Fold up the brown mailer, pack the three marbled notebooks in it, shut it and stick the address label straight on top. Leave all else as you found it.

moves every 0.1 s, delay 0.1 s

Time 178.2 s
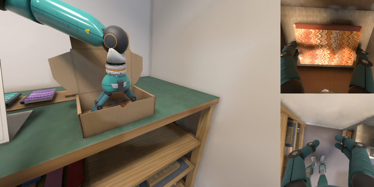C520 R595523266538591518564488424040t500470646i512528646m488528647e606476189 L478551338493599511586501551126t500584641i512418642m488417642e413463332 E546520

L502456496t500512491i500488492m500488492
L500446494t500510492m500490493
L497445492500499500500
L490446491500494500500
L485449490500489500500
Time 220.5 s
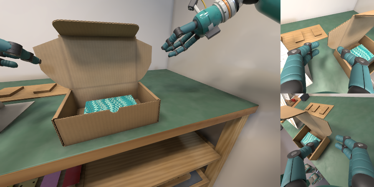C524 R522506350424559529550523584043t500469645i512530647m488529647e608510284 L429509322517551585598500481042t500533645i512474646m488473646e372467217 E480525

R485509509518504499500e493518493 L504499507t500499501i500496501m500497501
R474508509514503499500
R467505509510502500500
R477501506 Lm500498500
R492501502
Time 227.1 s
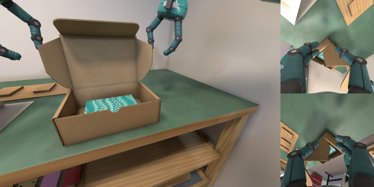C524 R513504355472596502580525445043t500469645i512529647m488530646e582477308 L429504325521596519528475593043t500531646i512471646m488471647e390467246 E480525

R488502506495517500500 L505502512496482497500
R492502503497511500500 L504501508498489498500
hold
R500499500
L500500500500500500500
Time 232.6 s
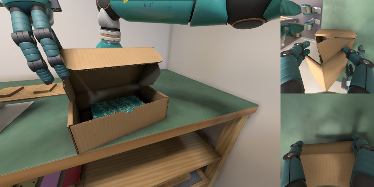C524 R471535344485599508590510543126t500426645i512573646m488574646e548482310 L459513305523597491456518588088t500552645i512447646m488446646e398464253 E480525

Lm500504501
Rm500498500 L501500501t500502500m500504501
Rm500498501
hold
hold
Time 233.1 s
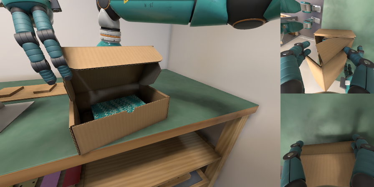C524 R471535344485599508590510543126t500426645i512573646m488574646e548482309 L460513305523597492455518588090t500554645i512447646m488447647e397464253 E480525

R498493504m500498501
R499485507500499500500
R511473510501493500500
R526465510501487500500m500501500 Lm500501500
R534462503500487501500
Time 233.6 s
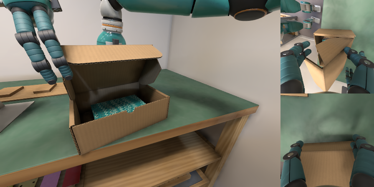C524 R476525347484599507585510551126t500426645i512573646m488572647e552477311 L460513305523597492455518588089t500554645i512447646m488449647e398464253 E480525

R535464493499491500500 Lm500500501
R533469483499495500500 Lm500499500
R530475478
R524490478
R516502481 L499499499
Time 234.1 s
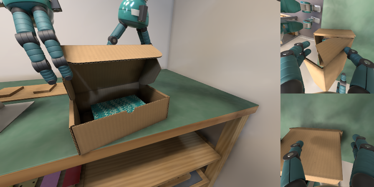C524 R492511339483598506580511559126t500426645i512573646m488573647e570471311 L460513305523597492455518588090t500554645i512447646m488447647e397464253 E480525

R508505488 L490496495
L481489489
R501503497 L481477485499499500500
R502505495500500499500 L489467485497498500500e491480489
R503505494 L505466489497498499500
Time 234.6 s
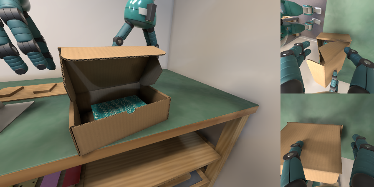C524 R495512335483598505580511558126t500426645i512573646m488573647e574473310 L453504299524597491454519587090t500555645i512447646m488447647e392459248 E480525

R503505495 L521470492496498499500
L533478496496497499500
L537484500496497499500
L525492501
Rt500500501 L509498500
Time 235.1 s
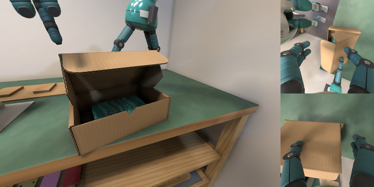C524 R495513334483598505581511558126t500425645i512573646m488573647e575473310 L467493297526596486451525583090t500555645i512447646m488447647e400453254 E480525

hold
Rt500501501
hold
hold
R503503497 L502505502
R505506495500501500500t500501500 L504510504
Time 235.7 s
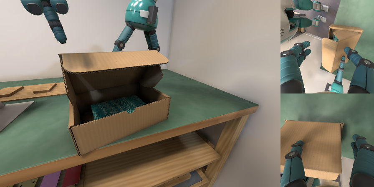C524 R495513334483598505581511558126t500426646i512573646m488573647e575473310 L467493297526596486451525583090t500555645i512447646m488447647e400454254 E480525

R505508494 L505513505
R504508495t500501500 L504513505500501500500
Rt500502500 L504513505
L504512504
L502507502
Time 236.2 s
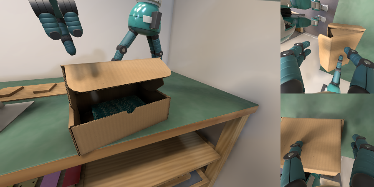C524 R497516332483598505581511557126t500424645i512573646m488573647e578475310 L470500300526596486452525584090t500555645i512447646m488447647e402457256 E480525

R501501500t500503501
L500500500
hold
Rt500504502 L501501501501500501500t500495500i500505500m500504500
L504506503504500503500t500494500i500506500m500505500
L508512504508500505500i500506500m500505500
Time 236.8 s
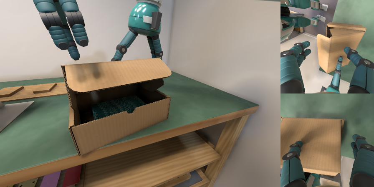C524 R497516332483598505581511557126t500425645i512573646m488573647e578475310 L471503301524596488451522584083t500551645i512451646m488450647e403457257 E480525

Rt500505502 L510516505509500506500i500504500m500505500
L509517505509500506500m500503500
L506518503506500504500t500498500
L503518502504500502500t500499501i500503500m500502500
L501516501505500503500t500492501i500507500m500507500
